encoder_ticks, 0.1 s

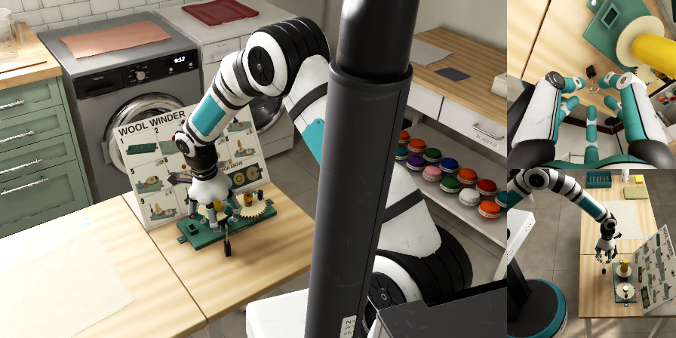R joints -22 45 95 -13 44 121, 590 168 134, 0 -17 -99, 1 -99 17, 44, tips 0 -29 146, 29 -9 146, 18 24 146, -18 24 146, -28 -9 146. Torso joints 759. Base. Camera -314 341 960, 77 -23 -59, -28 -96 0
1803,2561,3128,1898,2550,3422,44,0,-29,146,29,-9,146,18,24,146,-18,24,146,-28,-9,146,759,0,0,2048

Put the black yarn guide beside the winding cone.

1803,2563,3127,1899,2549,3421,44,0,-29,146,28,-9,146,18,24,146,-18,24,146,-28,-9,146,759,0,0,2048
